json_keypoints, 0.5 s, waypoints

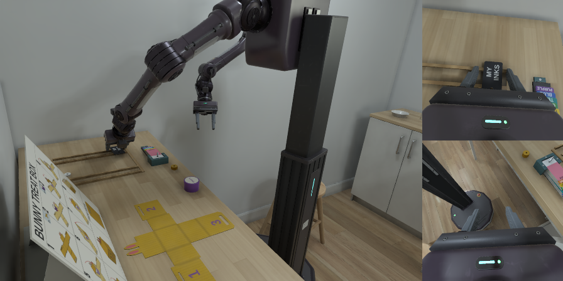R 337 85 905, -51 42 -75, 63 78 1, 59. L 515 438 844, 65 -18 -74, -27 -96 -1, 63. Base. Camera -582 1044 1379, 63 -68 -38, -72 -69 5
{"right": {"points": [399.0, 34.5, 995.0, 312.5, 54.5, 905.1, 362.1, 115.7, 905.6]}, "left": {"points": [437.2, 459.1, 933.3, 503.6, 397.8, 844.1, 526.1, 477.6, 844.6]}, "base": [0.0, 0.0, 0.000]}

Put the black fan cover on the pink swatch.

{"right": {"points": [400.6, 34.2, 993.9, 313.2, 54.1, 904.9, 362.7, 115.4, 904.8]}, "left": {"points": [438.3, 459.7, 933.9, 507.8, 412.4, 844.4, 522.3, 462.2, 844.4]}, "base": [-0.3, -0.1, 0.000]}
